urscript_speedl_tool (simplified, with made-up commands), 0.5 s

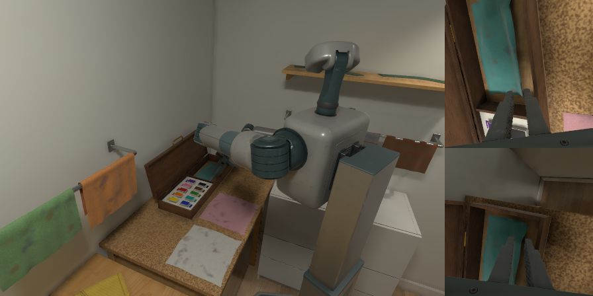R 73 822 1507, -43 88 18, 81 47 -35, 19. L -2 823 1329, -43 88 18, 81 47 -35, 19. Base. Camera 910, 2 44 90, 100 -4 0

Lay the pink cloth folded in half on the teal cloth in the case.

right: speedl(in_tool([0.000, 0.001, -0.020, -0.05, -0.01, 0.01]), a=5)
right: rq_move(210)
left: speedl(in_tool([0.001, 0.000, -0.020, -0.05, 0.01, 0.00]), a=5)
left: rq_move(210)
set_base([0.000, 0.000, 0.000])
